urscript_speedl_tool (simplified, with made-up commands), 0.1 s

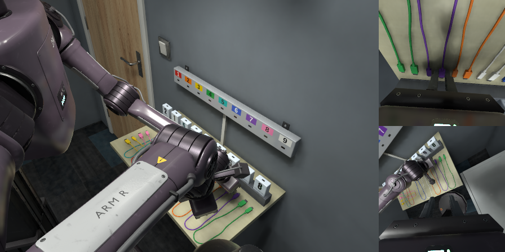R 26 521 376, 10 90 42, 29 37 -88, 36. L 141 780 595, 30 92 24, -62 0 78, 15. Base. Camera 796, 0 63 77, 100 0 0

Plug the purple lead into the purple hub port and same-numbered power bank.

right: speedl(in_tool([0.000, 0.000, 0.000, 0.00, 0.00, 0.00]), a=5)
right: rq_move(172)
left: speedl(in_tool([-0.044, -0.003, -0.088, 0.00, 0.00, 0.00]), a=5)
left: rq_move(254)
set_base([0.000, 0.000, 0.00])
